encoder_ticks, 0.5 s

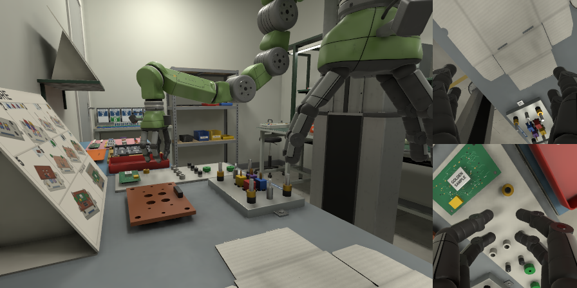R joints -1 8 35 61 134 129 -99, 548 -185 67, 0 0 -100, -59 -81 0, 30, tips 19 -23 147, 18 23 147, -18 22 146, -18 -22 146. L joints 32 -25 80 60 117 151 -129, 404 398 174, 0 0 -100, 83 -56 0, 126, tips 18 74 147, 18 -74 147, -18 -74 147, -18 74 147. Torso joints 768. Base. Camera 661 585 228, -38 -91 -16, -92 39 -1
2032,2134,2441,2739,3570,3515,927,30,19,-23,147,18,23,147,-18,22,146,-18,-22,146,2411,1758,2954,2732,3382,3770,583,126,18,74,147,18,-74,147,-18,-74,147,-18,74,147,768,0,0,2048

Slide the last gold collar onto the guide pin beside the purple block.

2060,2176,2413,2666,3629,3418,883,30,19,-23,147,18,23,147,-18,22,146,-18,-22,146,2412,1765,2931,2750,3377,3776,578,126,18,74,147,18,-74,147,-18,-74,147,-18,74,147,772,0,0,2048
